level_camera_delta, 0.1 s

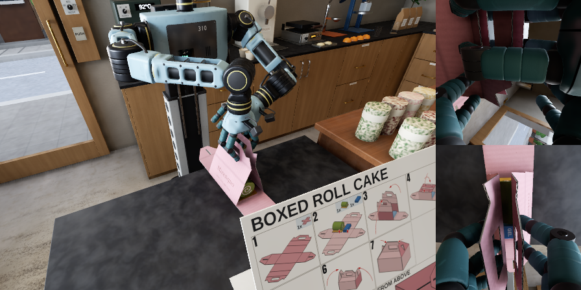R 44 397 512, 0 100 0, -89 0 -46, 17, tips 19 -17 131, 19 16 131, -19 17 131, -19 -16 131. L 9 364 572, -77 50 -39, -44 -87 -23, 75, tips 19 46 132, 19 -45 131, -19 -46 131, -19 46 131. Base. Camera 522, -2 59 81, 100 4 0

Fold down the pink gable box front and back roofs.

R500500500500500500483t500510495i500484493m500483493r500516493 L500500500500500500501t500501500i500500500m500501501r500500501
